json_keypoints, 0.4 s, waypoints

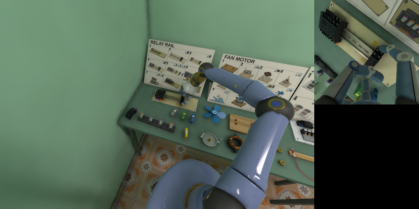R 580 223 39, -5 37 -93, 6 -93 -37, 63, tips 0 28 102, 41 19 147, -41 19 147. Base. Head 20 53. Camera 10 176 687, 57 21 -80, 35 -94 0
{"arm": {"points": [585.4, 178.5, 150.8, 577.0, 261.0, 54.7, 582.2, 184.3, 24.0], "thumb": [0.0, 28.1, 101.9], "index": [41.1, 19.1, 147.3], "middle": [-40.6, 19.1, 147.4]}, "base": [0.0, 0.0, 0.000], "head": [0.352, 0.921]}

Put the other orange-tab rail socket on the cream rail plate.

{"arm": {"points": [582.3, 230.9, 150.6, 578.9, 307.0, 51.7, 579.3, 243.6, 26.5], "index": [25.0, 16.9, 145.2], "middle": [-24.1, 16.2, 145.1]}, "base": [0.0, 0.1, 0.000]}
